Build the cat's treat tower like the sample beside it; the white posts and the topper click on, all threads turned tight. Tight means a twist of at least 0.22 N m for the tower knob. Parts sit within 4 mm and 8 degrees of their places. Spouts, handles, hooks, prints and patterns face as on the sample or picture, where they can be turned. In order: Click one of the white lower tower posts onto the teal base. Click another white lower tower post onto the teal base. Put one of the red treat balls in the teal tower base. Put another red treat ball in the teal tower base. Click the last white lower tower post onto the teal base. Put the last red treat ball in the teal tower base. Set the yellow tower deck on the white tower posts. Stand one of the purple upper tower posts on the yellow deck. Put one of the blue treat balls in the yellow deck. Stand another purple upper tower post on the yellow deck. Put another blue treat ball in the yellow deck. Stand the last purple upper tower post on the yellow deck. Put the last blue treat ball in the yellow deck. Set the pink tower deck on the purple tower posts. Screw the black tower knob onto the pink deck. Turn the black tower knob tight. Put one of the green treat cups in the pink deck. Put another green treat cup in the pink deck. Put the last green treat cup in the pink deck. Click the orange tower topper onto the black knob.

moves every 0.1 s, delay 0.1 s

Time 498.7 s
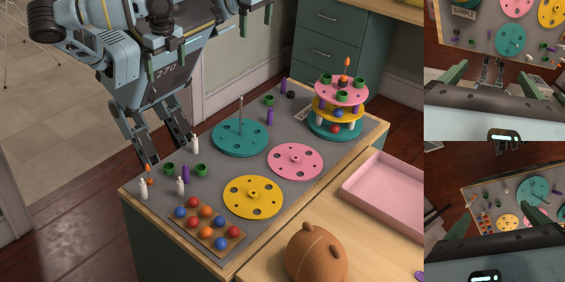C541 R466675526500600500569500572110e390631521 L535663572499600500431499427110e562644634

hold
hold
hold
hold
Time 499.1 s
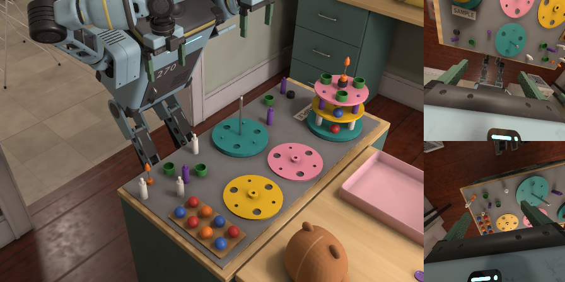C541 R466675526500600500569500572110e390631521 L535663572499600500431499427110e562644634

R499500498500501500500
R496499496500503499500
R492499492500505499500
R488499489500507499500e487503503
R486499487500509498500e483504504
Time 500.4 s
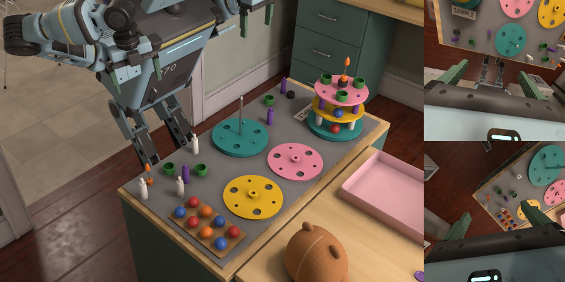C541 R446676510510599503592489538110e368643523 L536663572499600500431499427110e562644634

R476517486507515496500e479531497
R480520488508514497500e482534495
R484523491508512497500e485535494
R489525493508511497500e489537492
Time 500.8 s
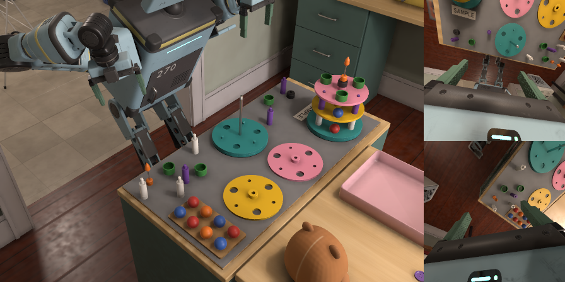C541 R436683504517598510597481515110e358657522 L536663572499600500431499427110e562644634

R494526495509509498500
R499527498509507499500e499536488
R504526500508506500500e503535487
R509525502508504500500e508533485
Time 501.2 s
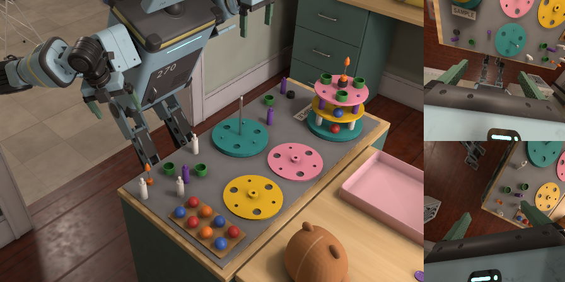C541 R433695502523595520597477498110e355673517 L536663572499600500431499427110e562644634

R514524504508502501500e513531483
R517521506506501502500e518527482
R520520508505500503500e521525482 Le500500500
R521516509504499504500e524520481
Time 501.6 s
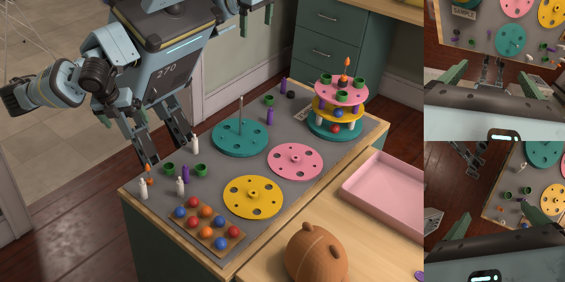C541 R439705504523593529597479492110e361687510 L536663572499600500431499427110e562644634

R522514510502498504500e527515482
R522512510501497504500e526510484
R521509510500497505500e526506485
R520507510499497505500e527504486
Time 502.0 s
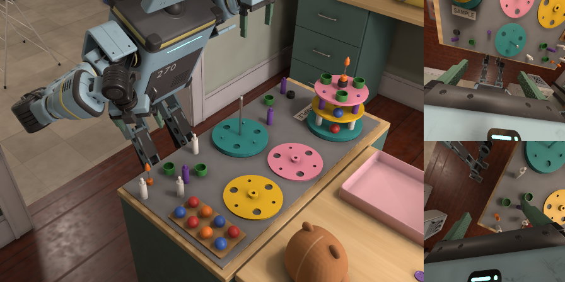C541 R448711508516593533599485494110e371694503 L536663572499600500431499427110e562644634

R518506510498497505500e525502488
R516505510497498505500e523499490
R514503508496498504500e520496492
R512502507497498504500e518495493
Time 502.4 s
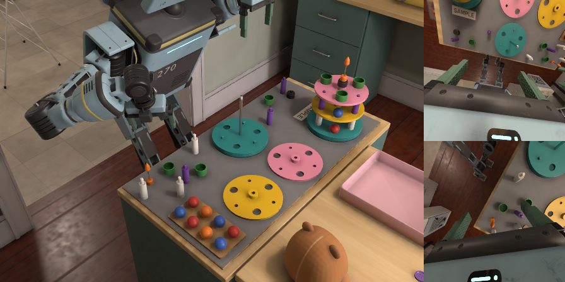C541 R456714512507595531600493498110e382695498 L536663572499600500431499427110e562644634

R510502506497498503500e516494495
R508501505497498503500e512495496
R506500503497499502500
R504501502
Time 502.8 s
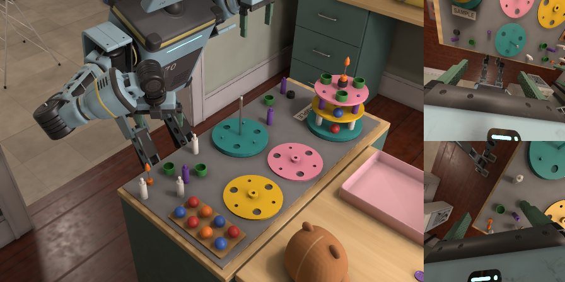C541 R460714515501597526600498501110e389692495 L536663572500600500431499427110e562644635

R502500501499500501500
R501500501
hold
hold
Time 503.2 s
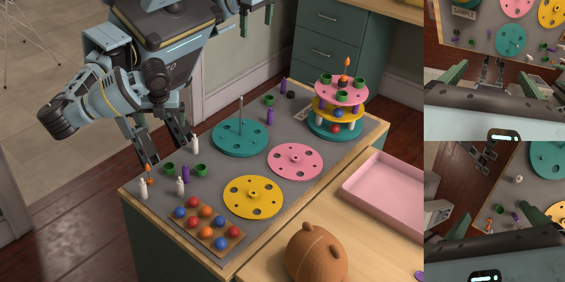C541 R462715515499597524600500502110e392692495 L536663572499600500431499427110e562644635

hold
R496497490500499500460
R492495479500499500460
R488500468500500500460
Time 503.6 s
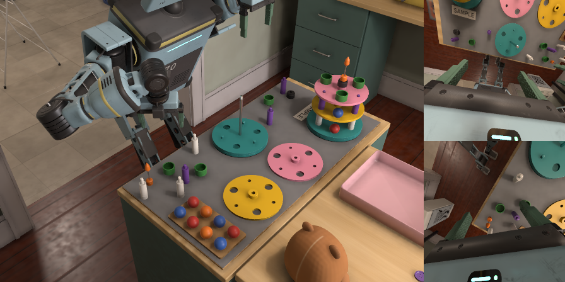C541 R461714513499597524600500503099e391692495 L536663572499600500431499427110e562644635

R486508461500500500460
R484513459500500500460
R484516460500500500469
R485519461
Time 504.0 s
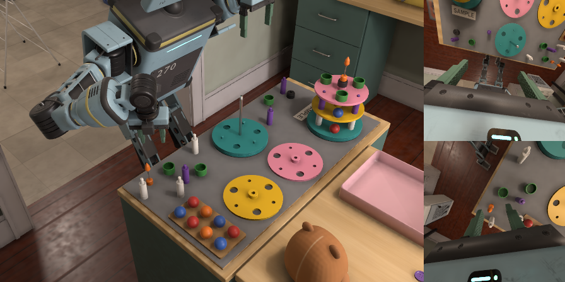C541 R455717496500597525600500503041e385693496 L536663572499600500431499427110e562644635

R486521462
R487525466
R488528472499499500500
R491526482
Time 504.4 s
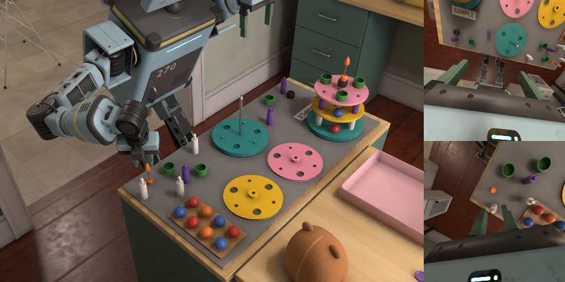C541 R449727481500597525600500503032e382695498 L536663572499600500431499427110e562644635

R495520492
R498512498
R500504500
hold
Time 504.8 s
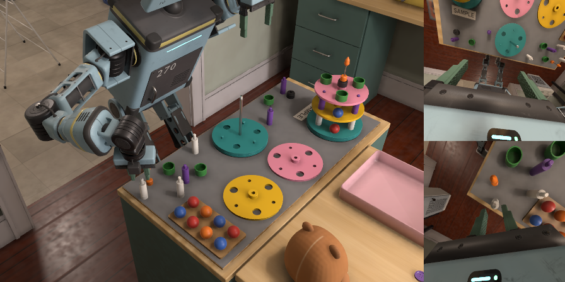C541 R447735477499597524600500503032e380696499 L536663572499600500431499427110e562644635

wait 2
R500505502
R500510503
R500513503
R500512503
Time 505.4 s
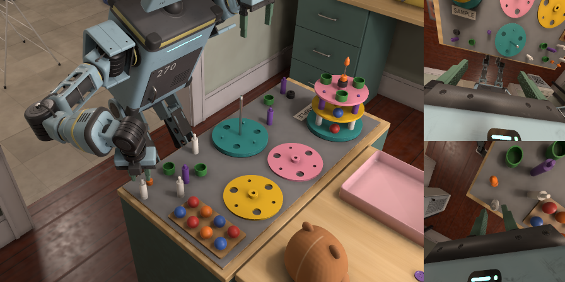C541 R447737478499597524600500503032e379697499 L536663572499600500431499427110e562644635

R500509503
R500505502
R500503500
R500501500
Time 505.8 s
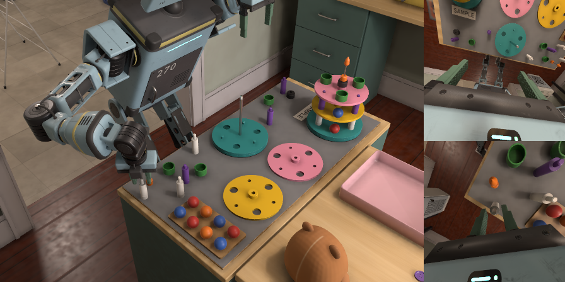C541 R447741479499597524600500503032e378698500 L536663572499600500431499427110e562644635

hold
R500500500500500500468
hold
hold
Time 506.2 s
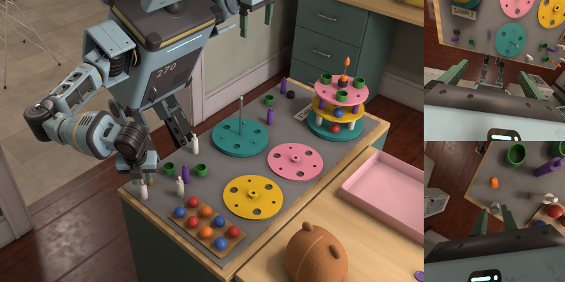C541 R447741479500597524600500503024e378698500 L536663572499600500431499427110e562644635

hold
hold
hold
R501498501e500496499
R504489504500501500500
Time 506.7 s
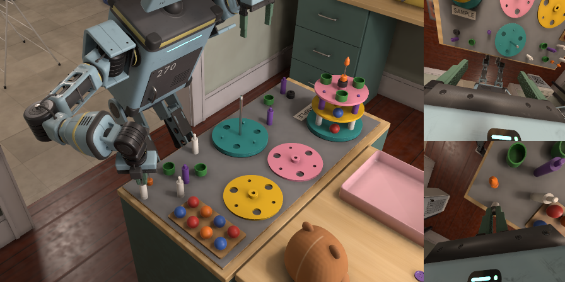C541 R447741479499597524600500503008e378698500 L536663572499600500431499427110e562644635

R509478510500502500500
R519475520500503500500
R527477529500504500500
R532481533501504500500
